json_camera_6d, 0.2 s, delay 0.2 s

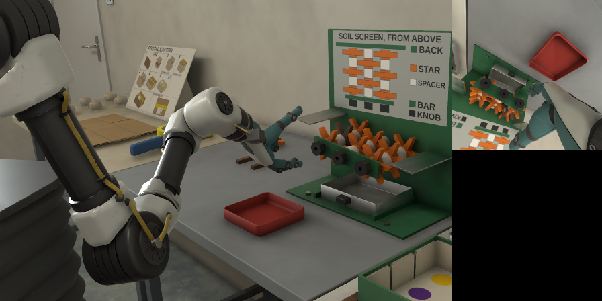R 145 -26 1067, 83 -27 49, 2 89 46, 96, tips 15 -12 123, 24 105 124, 6 106 125, -10 40 66, -22 39 59. Base. Camera 480, -8 -95 -30
{"arm": {"position": [0.145, -0.026, 1.067], "rotation": [0.560, 0.371, -0.741, 0.022, 0.888, 0.460], "gripper": 0.096, "thumb": [0.015, -0.012, 0.123], "index": [0.024, 0.105, 0.124], "middle": [0.006, 0.106, 0.125], "ring": [-0.010, 0.040, 0.066], "little": [-0.022, 0.039, 0.059]}, "base": [0.000, 0.000, 0.000]}

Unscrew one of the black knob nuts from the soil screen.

{"arm": {"position": [0.129, -0.013, 1.077], "rotation": [0.574, 0.242, -0.783, 0.067, 0.938, 0.339], "gripper": 0.096, "thumb": [0.015, -0.012, 0.123], "index": [0.023, 0.106, 0.124], "middle": [0.006, 0.106, 0.125], "ring": [-0.010, 0.040, 0.066], "little": [-0.022, 0.039, 0.059]}, "base": [0.000, 0.000, 0.000]}
